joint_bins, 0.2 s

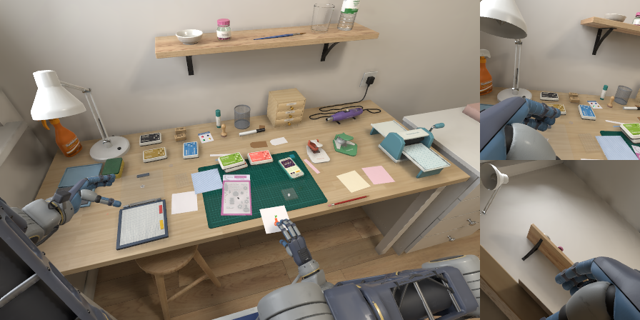R joints 92 93 19 129 -99 -80 -36, 504 -257 742, 92 19 -34, 33 7 94, 66, tips 12 -1 105, 18 77 106, 3 79 105, -10 79 102. L joints 32 21 -5 133 97 61 -83, 618 202 971, 22 -82 -53, -97 -25 -1, 81, tips 13 10 103, 18 -89 104, 3 -89 105, -11 -90 102. Torso joints 468. Camera 142 -21 1464, 70 -18 -69, -25 -97 0

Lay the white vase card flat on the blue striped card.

124 129 133 127 134 130 127 171 128 128 128 128 121 128 128 120 128 128 121 128 128 128 128 128 128 128 128 255 128 128 128 128 128 128 128 128 128 128 128 128 128
